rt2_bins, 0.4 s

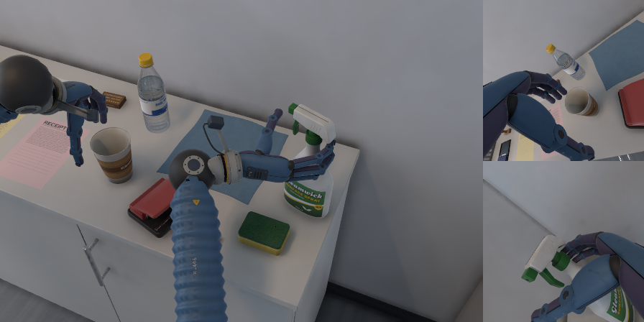R 834 -206 212, 97 -24 0, -24 -96 -14, 106, tips 15 -19 141, 23 102 142, 6 102 142, -10 103 137. L 653 167 214, 0 0 -100, -97 -26 0, 99, tips 15 16 141, 23 -98 142, 6 -99 142, -10 -99 138. Camera 138 -399 917, 61 28 -74, 41 -91 -2

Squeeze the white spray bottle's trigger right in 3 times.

0 137 127 129 128 128 129 21 128 128 128 128 128 128 128 128 128 128 128 128 128 128 128 128 128 128 37 128 128 128 128 128 128 128 128 128 128 128 128
